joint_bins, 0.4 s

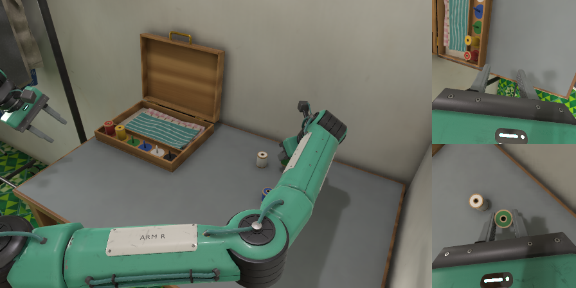R joints 97 72 -95 63 -59 71 -57, 663 -624 58, 43 40 -81, 69 -73 0, 30. L joints 117 31 -95 128 -93 67 -3, 455 -4 142, 40 -33 -86, -86 18 -47, 51. Torso joints 457. Base. Camera -118 -672 676, 75 26 -61, 33 -95 0

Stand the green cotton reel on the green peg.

148 128 120 135 126 137 137 61 128 128 128 128 128 128 128 118 127 128 128 128
